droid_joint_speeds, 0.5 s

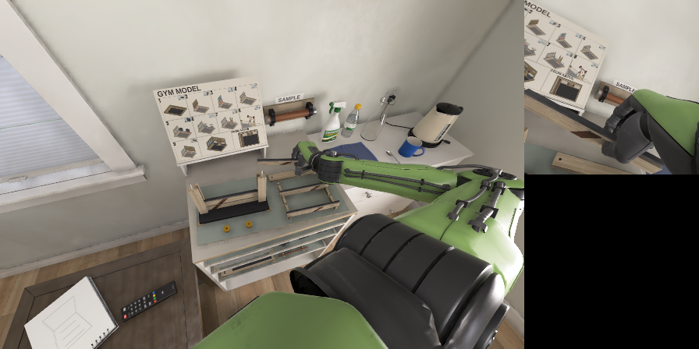R joints -28 72 120 -49 95, 457 -420 237, 38 -1 -92, 81 -49 34, 7, tips 15 34 124, 24 57 125, 6 57 126, -10 43 55. Torso joints 883. Base. Head -33 52. Camera 112 -42 782, 52 -34 -79, -55 -84 0

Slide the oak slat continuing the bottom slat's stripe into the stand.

[0.63, -0.95, 0.31, -0.79, -1.05, 1.00, 0.000, 0.000, 0.000, 0.000, 0.000, 0.000, 0.000, 0.000, 0.000, 0.000, 0.000, 0.000, 0.000, 0.000, 0.000, 0.000, 0.00, 0.00]
